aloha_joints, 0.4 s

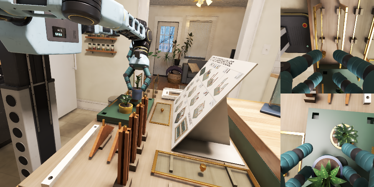R joints 91 2 -101 79 -96 102 71, 456 -21 135, 5 -41 -91, -99 -10 -1, 38, tips 19 -27 131, 19 27 131, -19 29 131, -19 -30 131. L joints 91 84 -88 128 -80 86 44, 367 279 192, 0 -18 -98, 100 0 0, 14, tips 19 15 131, 19 -15 131, -19 -15 131, -19 15 131. Torso joints 724. Base. Camera 592 -596 295, -19 93 -30, 97 22 7
[1.592, 1.468, -1.530, 2.234, -1.402, 1.498, 0.761, 0.13, 0.019, 0.015, 0.131, 0.019, -0.015, 0.131, -0.019, -0.015, 0.131, -0.019, 0.015, 0.131, 1.588, 0.030, -1.766, 1.372, -1.667, 1.779, 1.236, 0.34, 0.019, -0.027, 0.131, 0.019, 0.027, 0.131, -0.019, 0.029, 0.131, -0.019, -0.030, 0.131, 0.724, 0.000, 0.000, 0.000]

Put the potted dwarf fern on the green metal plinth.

[1.593, 1.468, -1.529, 2.234, -1.401, 1.498, 0.761, 0.13, 0.019, 0.015, 0.132, 0.019, -0.015, 0.131, -0.019, -0.015, 0.131, -0.019, 0.016, 0.131, 1.524, 0.011, -1.794, 1.390, -1.658, 1.751, 1.390, 0.34, 0.019, -0.027, 0.131, 0.019, 0.028, 0.131, -0.019, 0.018, 0.129, -0.019, -0.018, 0.129, 0.724, 0.000, 0.000, 0.000]
